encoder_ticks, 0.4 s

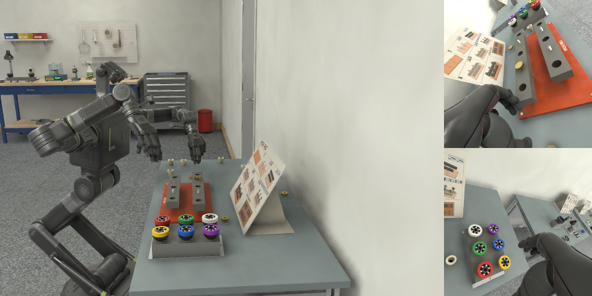R joints 132 71 -94 101 -104 96 -128, 473 -430 321, 0 0 -100, 88 -47 0, 96, tips 15 -12 123, 21 106 124, 4 106 125, -13 107 122, -28 104 102. L joints 87 67 -77 126 84 -58 9, 416 180 117, 1 0 -100, -63 78 -1, 46, tips 15 -16 124, 23 -77 125, 6 -77 125, -10 -40 66, -22 -40 59. Torso joints 226. Base. Camera 1093 -1653 706, -27 93 -26, 96 28 -1
3553,2858,978,3194,870,3146,594,96,15,-12,123,21,106,124,4,106,125,-13,107,122,-28,104,102,3034,2812,1171,3481,3003,1385,2145,46,15,-16,124,23,-77,125,6,-77,125,-10,-40,66,-22,-40,59,226,0,0,2048

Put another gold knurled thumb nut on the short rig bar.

3553,2857,978,3195,869,3146,594,96,15,-12,123,21,106,124,4,106,125,-13,107,122,-28,104,102,2959,2907,1142,3541,2898,1451,2214,46,15,-16,124,23,-77,125,6,-77,125,-10,-40,65,-22,-40,59,226,0,0,2048
